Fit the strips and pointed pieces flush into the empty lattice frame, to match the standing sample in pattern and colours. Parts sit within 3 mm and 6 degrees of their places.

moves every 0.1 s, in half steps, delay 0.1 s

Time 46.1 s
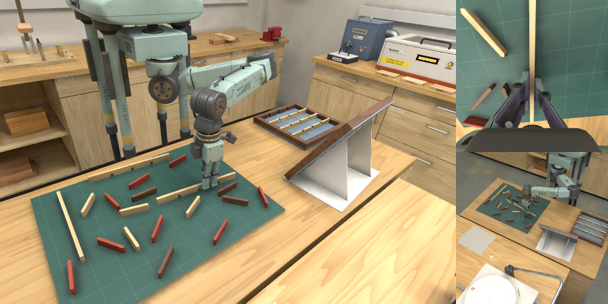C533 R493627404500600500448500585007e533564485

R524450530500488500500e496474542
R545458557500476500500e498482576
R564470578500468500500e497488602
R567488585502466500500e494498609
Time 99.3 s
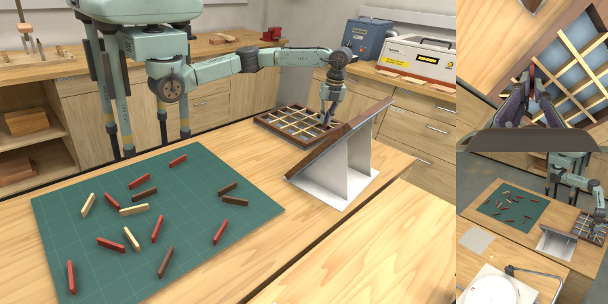C533 R604619499501600499400501509007e524573540

R500514500
R500500500500500500500
R502498498
hold
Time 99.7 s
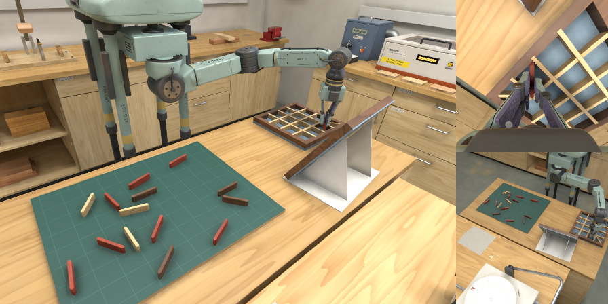C533 R604619499501600499400501509007e524573540

hold
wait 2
R500498500500500502500
R500496500
R500496500
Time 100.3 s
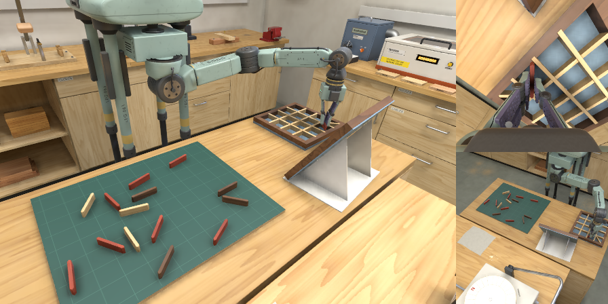C533 R604619499500600499400500509007e524573539

R500496502
hold
hold
hold
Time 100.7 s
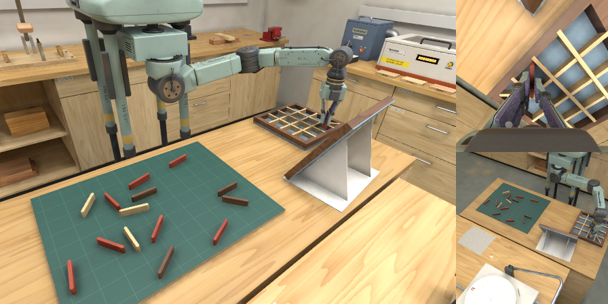C533 R604618499500600499400500509007e525573539

R500502500502500500500
R498506500506500499500
R498510500506498499500
R498510500
R498510500
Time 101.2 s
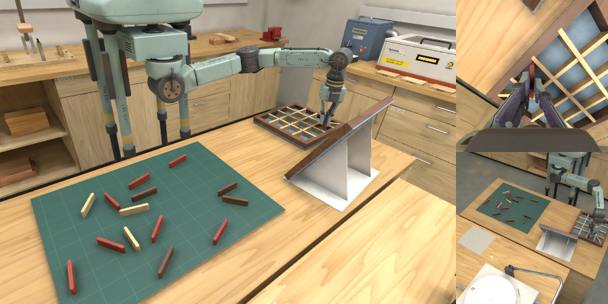C533 R604619499500600502400500508007e525573539

R498512500
R498512500
R500512500
R500512500
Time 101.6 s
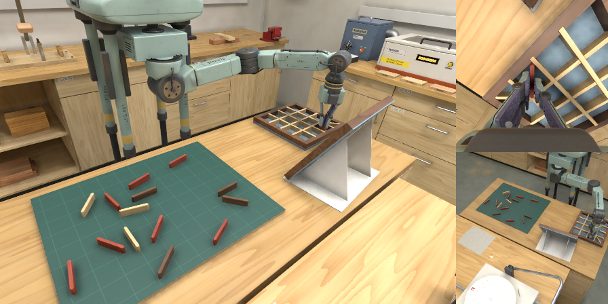C533 R604622499501600502400500508007e524574540

R500510498
R500508498
R500504500
hold
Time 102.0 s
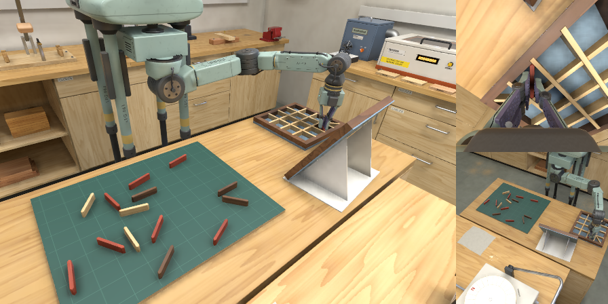C533 R604624499501600503400500508007e525575540

hold
R500502500500500500510
R500502500500500500505
hold
hold
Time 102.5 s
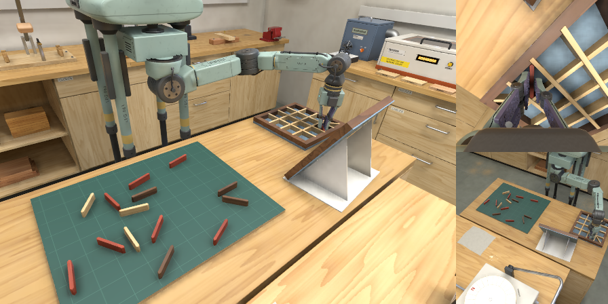C533 R603624499501600503400500508012e524575540

R502500500
R500496500
R500490500
R500482500
R495474497500502500503
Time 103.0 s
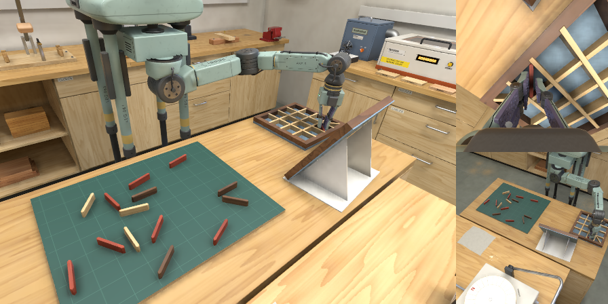C533 R603623499501600503400500508012e524575540

R486468492e496478501
R466468482500504500500e490478512
R440474471500508500500e481484528
R419482460498512502500e474492537
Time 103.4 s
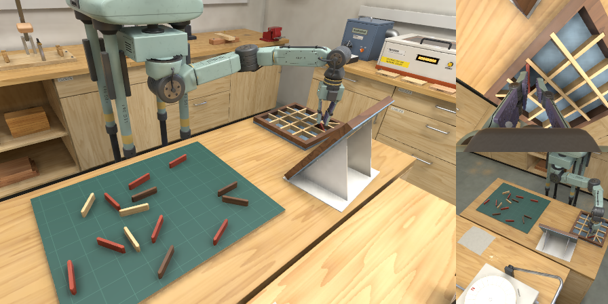C533 R600617497501600503400500510015e523571541

R406492453498512502500e476494535
R403498451498512502500e476496533
R401500451500512502500e481498526
R401500451500512502500e484500521
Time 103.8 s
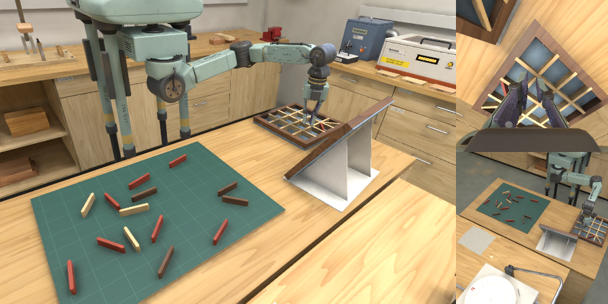C533 R579614486501600502402501519015e517569550

R401502451498512502500e488500514
R401500450498512502500e492498510
R403500451498512502500e495496505
R403500451498512502500e500494498
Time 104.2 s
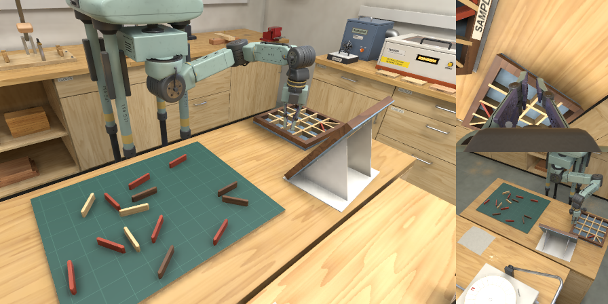C533 R561614477502600502404501527015e515569552

R401502451499512504500e503494493
R403500451498512502500e506492489
R401500450498514502500e511490482
R401500450498514502500e516490475
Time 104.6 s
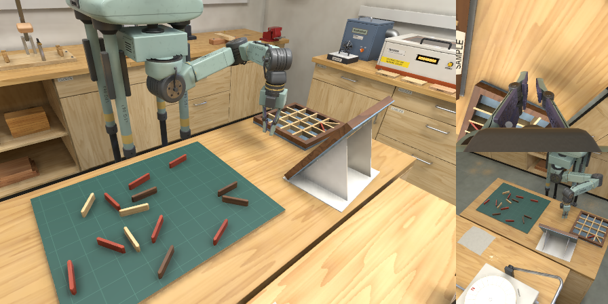C533 R541614467501600502406501535015e515567551

R403500451498512502500e518488468
R404500453498510502500e520484464
R399500452498512502500e522480455
R402500453498512502500e523478451
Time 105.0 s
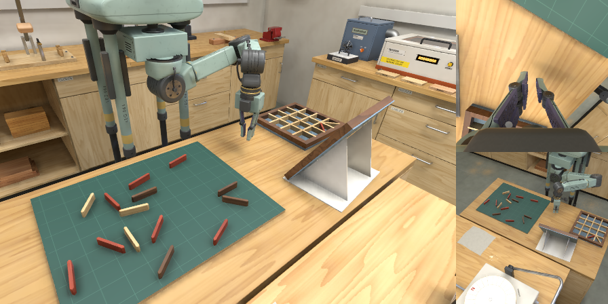C533 R520614456501600501410501544015e518564545

R402500453498512502500e525476438
R399500452498512502500e527472428
R400500454500512502500e526470420
R402500455498512502500e529488407
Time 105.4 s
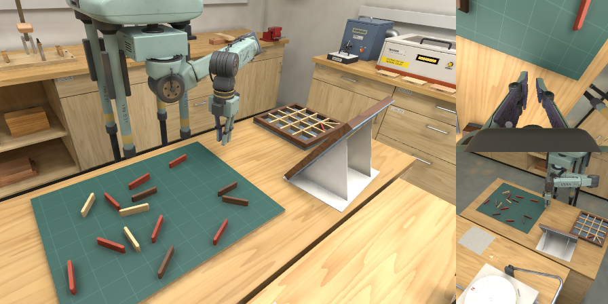C533 R499615447501600501414500551015e523558533

R400500454498512502500e535502394
R402502457498512502500e528500389
R405504459498512502500e522508378
R422508466498508502500e513510396
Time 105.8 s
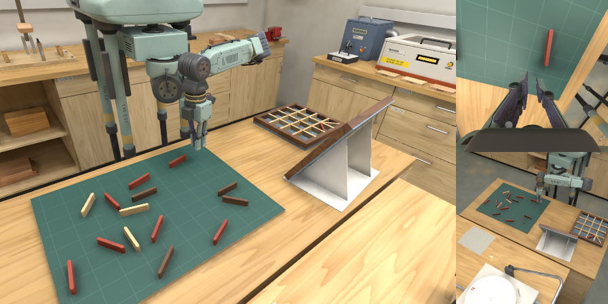C533 R479615437501600501419500559015e530555511

R447516476498506502500
R469514488
R489506496
R498502498
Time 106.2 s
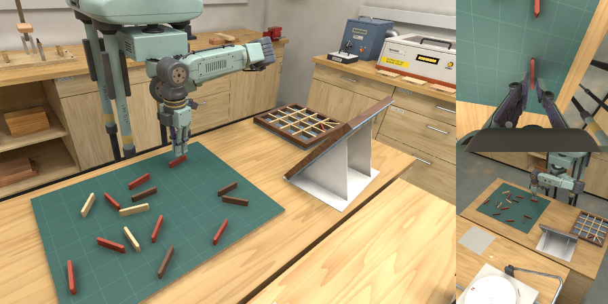C533 R466617432501600500422500563015e531556495

hold
hold
R500512500
R500526498
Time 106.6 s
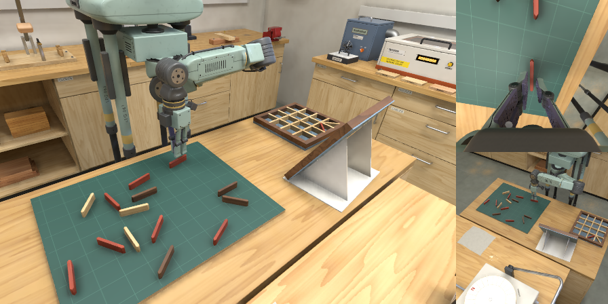C533 R466618432500600500422500563015e531556494

R500530498
R500526500
R500516502
R500508500
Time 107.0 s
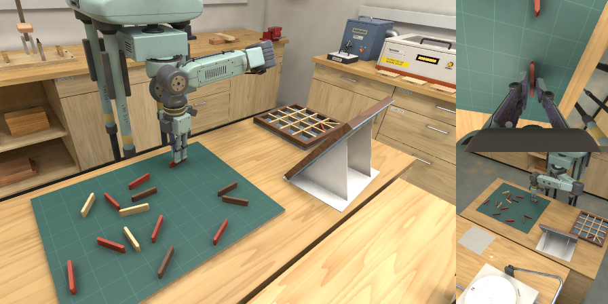C533 R466623432500600500422500563015e532558493

hold
hold
R500498500500500500485
hold
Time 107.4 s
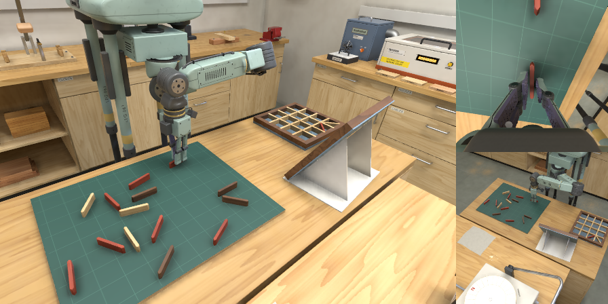C533 R466624432500600500422500563015e532559493

hold
hold
hold
hold
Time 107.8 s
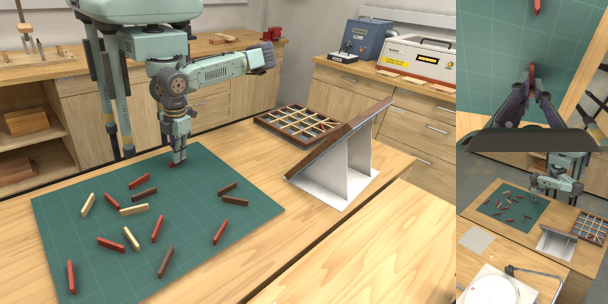C533 R466624432500600500422500563007e532559493

R500498500
R500482500
R507462503500502500500
R533452514500508500500e499498547
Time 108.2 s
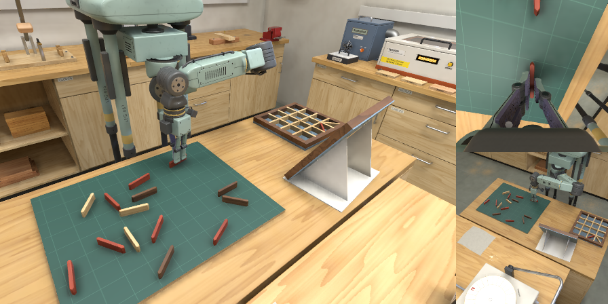C533 R466623432500600500422500563007e532558493

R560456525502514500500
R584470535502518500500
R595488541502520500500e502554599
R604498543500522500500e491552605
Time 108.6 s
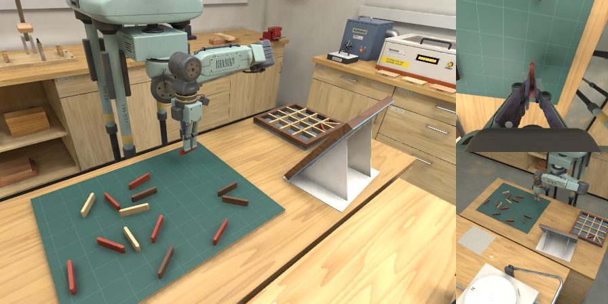C533 R477614436500600500428500569007e533562507

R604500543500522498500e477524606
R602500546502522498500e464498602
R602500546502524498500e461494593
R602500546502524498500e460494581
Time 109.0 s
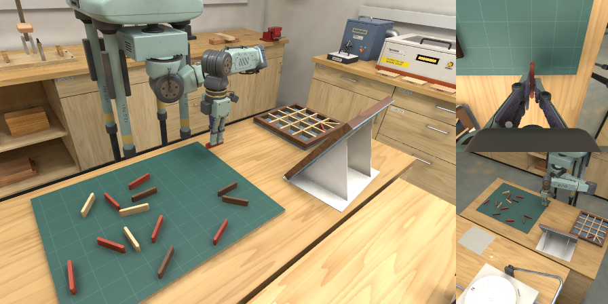C533 R498613446499600500439500580007e528569529

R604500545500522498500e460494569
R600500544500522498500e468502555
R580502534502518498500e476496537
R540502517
